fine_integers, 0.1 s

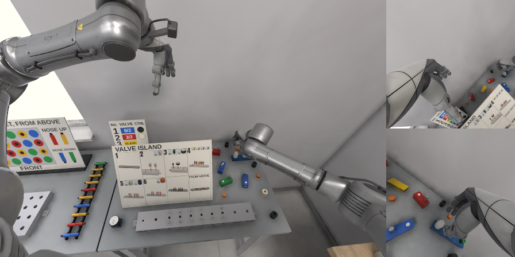R 721 -120 112, 0 0 -100, 95 30 0, 36, tips 14 24 134, 26 76 136, 6 77 135, -10 44 72. L 570 185 539, 0 0 -100, -100 0 0, 104, tips 9 10 133, 25 -112 135, 6 -113 135, -11 -113 131. Base. Head 11 43. Camera 139 16 768, 71 13 -69, 18 -98 0
72101,-12042,11204,-18537,-25309,6,3619,1421,2396,13397,2571,7619,13557,631,7650,13532,-1036,4368,7173,57047,18504,53906,22207,-22206,-25,10370,877,991,13309,2492,-11246,13485,649,-11256,13531,-1139,-11319,13131,0,0,0,1842,7525

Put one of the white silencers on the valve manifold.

72330,-11980,10000,-18577,-25323,-31,2484,1421,2496,13397,2571,7519,13557,631,7550,13532,-1136,4368,7173,57021,18486,53919,22211,-22213,-22,10370,877,991,13309,2492,-11246,13485,649,-11256,13531,-1139,-11319,13131,0,0,0,1842,7525
